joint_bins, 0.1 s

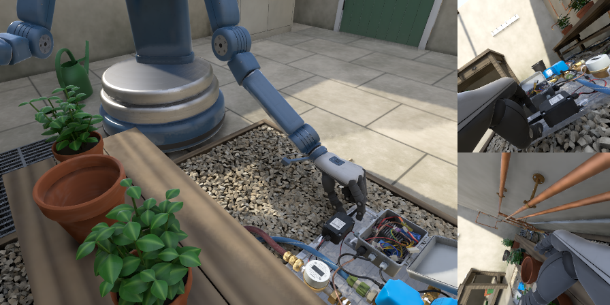R joints 23 13 -4 84 77 -60 49, 831 -106 553, 2 100 1, 91 -1 -42, 136, tips 21 -16 175, 30 148 177, 6 149 178, -18 150 173, -40 147 146. L joints 16 12 50 42 -40 9 37, 652 778 93, 42 31 -85, -58 -63 -52, 15, tips 22 -43 174, 21 -96 178, 9 -63 97, -14 -59 86, -31 -57 78. Torso joints 12. Camera 1295 485 775, -80 -10 -59, -11 99 -2

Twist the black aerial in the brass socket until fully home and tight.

128 128 128 128 128 128 128 255 128 128 128 128 128 128 128 128 128 128 128 128 128 128 128 128 128 128 128 128 128 128 80 127 133 128 128 126 128 128 128 129 128 128 130 128 127 127 128
